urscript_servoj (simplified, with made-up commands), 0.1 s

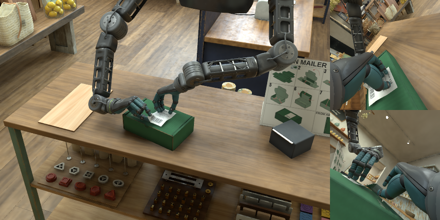R joints 44 32 -85 43 12 80 42, 525 -136 946, 17 89 -43, 7 42 90, 8, tips 22 30 125, 16 61 125, 6 44 74, -10 40 66. L joints 42 17 -70 85 70 -57 -55, 436 -86 931, 14 -6 -99, 26 96 -2, 22, tips 14 -28 124, 20 -66 125, 4 -64 125, -12 -65 122. Torso joints 513. Base. Camera 1608 289 1776, -78 -25 -57, -31 95 1
right: servoj([0.7598, 0.5547, -1.4822, 0.7468, 0.2015, 1.3902, 0.7412])
right: rq_move(235)
right: set_thumb([0.022, 0.030, 0.125])
right: set_index([0.016, 0.061, 0.125])
right: set_middle([0.006, 0.044, 0.074])
right: set_ring([-0.010, 0.040, 0.066])
left: servoj([0.7350, 0.2992, -1.2237, 1.4922, 1.2132, -0.9928, -0.9615])
left: rq_move(196)
left: set_thumb([0.014, -0.028, 0.124])
left: set_index([0.020, -0.066, 0.125])
left: set_middle([0.004, -0.064, 0.125])
left: set_ring([-0.012, -0.065, 0.122])
set_torso([0.513])
set_base([0.000, 0.000, 0.0000])

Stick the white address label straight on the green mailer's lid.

right: servoj([0.7756, 0.5297, -1.4790, 0.6861, 0.1989, 1.4171, 0.7583])
right: rq_move(242)
right: set_thumb([0.011, 0.033, 0.124])
right: set_ring([-0.010, 0.040, 0.065])
left: servoj([0.7258, 0.2977, -1.2323, 1.4776, 1.2073, -0.9866, -0.9679])
left: rq_move(166)
left: set_thumb([0.016, -0.023, 0.125])
left: set_index([0.021, -0.077, 0.127])
set_base([0.000, 0.000, -0.0005])
